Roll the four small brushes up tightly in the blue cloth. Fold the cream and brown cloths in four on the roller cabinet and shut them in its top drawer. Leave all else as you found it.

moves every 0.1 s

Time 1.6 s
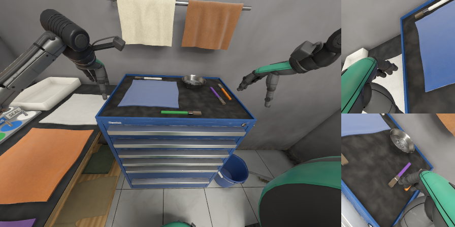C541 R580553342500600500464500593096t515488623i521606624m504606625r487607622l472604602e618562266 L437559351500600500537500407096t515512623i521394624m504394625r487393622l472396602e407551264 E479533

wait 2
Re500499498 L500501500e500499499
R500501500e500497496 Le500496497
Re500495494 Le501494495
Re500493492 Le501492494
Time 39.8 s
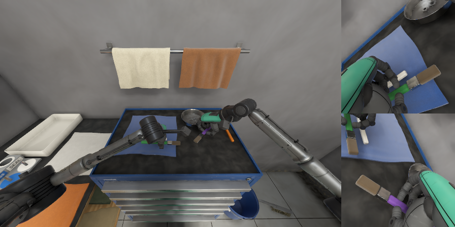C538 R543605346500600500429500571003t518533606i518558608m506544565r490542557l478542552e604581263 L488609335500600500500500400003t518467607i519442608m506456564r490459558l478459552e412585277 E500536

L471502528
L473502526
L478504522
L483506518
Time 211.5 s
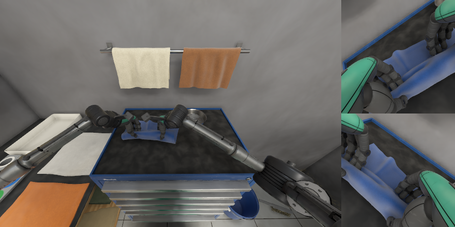C538 R488609348480598496483500598047t513519624i520583627m504579628r489577625l473579609e574584284 L456609348521598496483499402015t515467624i521437625m505438625r488440622l473439609e389576260 E500536

Ri500505500m500505501r500505500l501504499
R500500499i500504500m500505501r500505500l501504499
Ri500504500m500504500r500505500l501504499
Rm500503500r500505500l501504499
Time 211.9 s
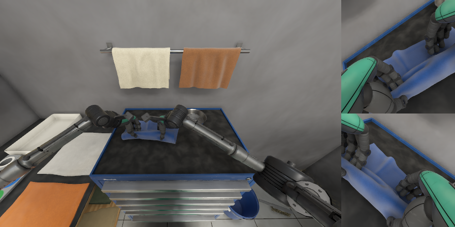C538 R488609348480598496483501599052t513519624i520589627m504586630r489583625l475584608e574584284 L456609348521598496483499402015t515467624i521437625m505438625r488440622l473439609e389576260 E500536

Ri500503500m500503500r499505500l501504499
Rm500503500r499505500l500504499
Ri500502500r500505500l500504499
Ri500502500m500502499r500505500 Lt499507501i499497500m500498500r501498500l500496501
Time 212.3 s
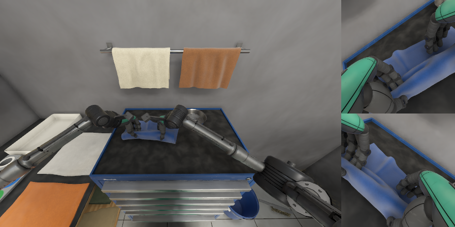C538 R488609348480598496483501598056t513519624i520592627m504589629r488589625l475589607e574584284 L456609348521598496483499402015t515467624i521437625m505438625r488440622l473439609e389576260 E500536

Ri500502500m500502499r500505500l500502500 Li499496501m500497501r501497501
Ri500502500m500503500r500505499 Li499496501m500496502r501496501l500496501
Ri500502500m500504500r500504499l499501500 Lt499506500i499496501m500496501r501496501l500496500
Ri500502500r500504499l499502499 Lt499505500i500496501m500496502r501496501l500496500
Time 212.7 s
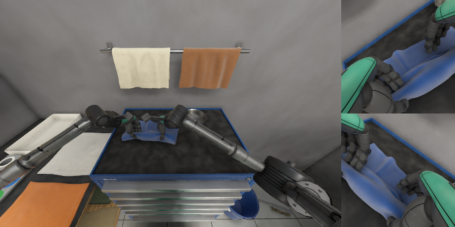C538 R488609348480598496483500598059t513519624i520594627m504592629r488595625l475591607e574584284 L456609348521598496483499402026t514474625i520432626m505435626r489436623l473434610e389576260 E500536

Ri500503500m500503499r500504499 Lt499505500i500496501m500496502r501496501l500496500
Rr499504499l500501500 L500500500t499504500i500496501m500496502r500496501l500496500
Ri500504499m500503499r499504499 Li500496500m500496501r500496501l500496500
Ri501504499m500503500r500504499 Li500496500m500496501r500496501l500496500
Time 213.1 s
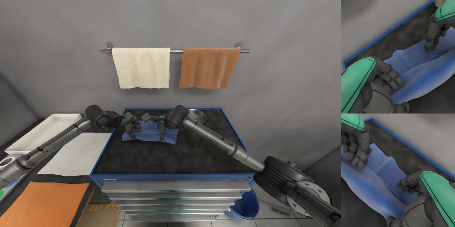C538 R488609348480598496483500599062t513519624i520598626m504595628r488600624l474593606e574584284 L456608348521598496483499402035t513480625i520428627m505431627r489432624l473429610e389576260 E500536

Ri501504499m500504500r500504499l500501500 Li500495500m500496501r500496501l500496500
Rm500503499r500504499 Li500496500m500496501r500496501l500496500
Rt500501500i500503499r500503499l500502499 Li500495500m500496501r500496501l500496500
Rm500502499r500503499l500502499 Li500495500m500496501r500496501l501496500
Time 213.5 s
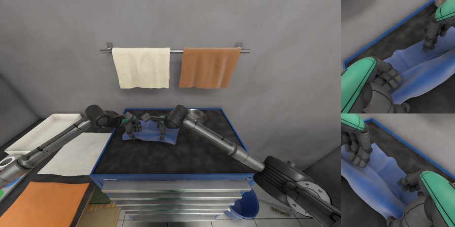C538 R488609348480598496483500599066t513520624i521602625m504599627r488605622l474594606e574584284 L456608348521598496483499402040t513480625i520423627m505428628r489428625l473424610e389576260 E500536

Rm500504499 Lm500496501r500496501l501496500
Rl500500501 Li500495500m500495501r500495501l501496499
Rm500504499l500500501 Li500495500l501496499
Ri500499500m500504499l500501500 Lm500495501r500495500l501496499
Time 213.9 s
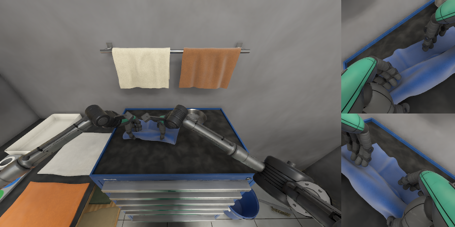C538 R488609348480598496483500599068t513520624i521604625m504603626r488607622l474596606e574584284 L456608348521598496483499402045t513481625i520417627m505424629r489424626l474419610e389576260 E500536

Rl499504498 Li500495500m500495501r499495500l501496499
Li500495500l501496499
Ri500498501 Lt500499500m500496501r500495500l501496499
Li500497500m500496501r500495500l501496499
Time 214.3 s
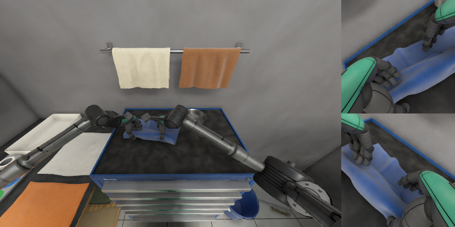C538 R488609348480598496483500599069t513520624i521603625m504606625r488607622l473599604e574584284 L456608348521598496483500402049t513480625i520412627m505421629r489419626l475414609e389576260 E500536

Li500497500m500496500l500496499
Ri500503499l500499500 Lr500495500l500496499
Li500497500m499497500r499495500l499496499
Ri500504499l500499501 Lm499496500l499496499
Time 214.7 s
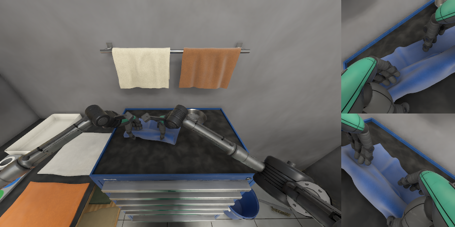C538 R488609348480598496483500599069t513520624i521604625m504606625r488607622l473599604e574584284 L456608348521598496483500402052t513480625i520409627m505417629r489414626l475410608e389576260 E500536

Rl501499501 Li500497500m499496500r499495500l499496499
Li500497500r500495500l500496499
Rl500502499 Lm500496500r500495500l500496499
Li500497500m500496500r500495500l500496499
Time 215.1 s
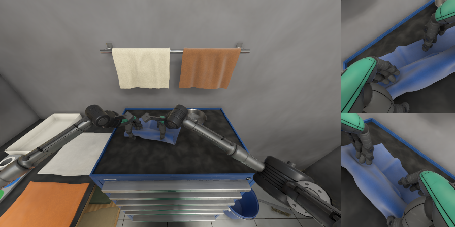C538 R488609348480598496483500599069t513520624i521604625m504606625r488607622l474598605e574584284 L456608348521598496483500402056t513480625i520406627m504413629r489410626l474404606e389576260 E500536

Li500497500l499496499
Li500496499m500497499r500497499l499496498
Li501495499m500497500r500497499
Lm500497500l500498499
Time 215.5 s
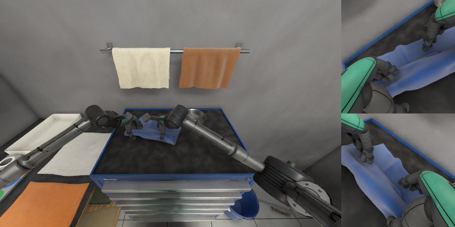C538 R488609348480598496483500599069t513520624i521604625m504606625r488607622l473601604e574584284 L456609348521598496483499402060t513480625i520401626m504409628r489407625l473402605e389576260 E500536

Li500496499m500496500r499496499l500499499
Li500496499r499496499
Lr499496499l500498499
Li500497499m500497499r500496499l500499499
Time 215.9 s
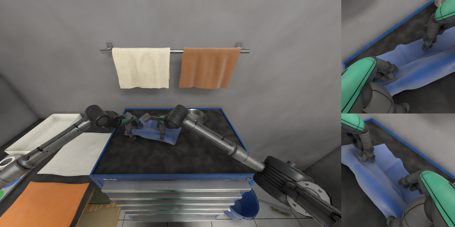C538 R488609348480598496483500599069t513520624i521604625m504606625r488607622l473601604e574584284 L456609348521598496483499402064t513480625i521396625m504406628r488402624l474403606e389576260 E500536

Li500498499m500497499r500496499
Lt500501500m500497500r500496499l499498499
Lm500496500r500496499l499499499
Li500502501r500496499
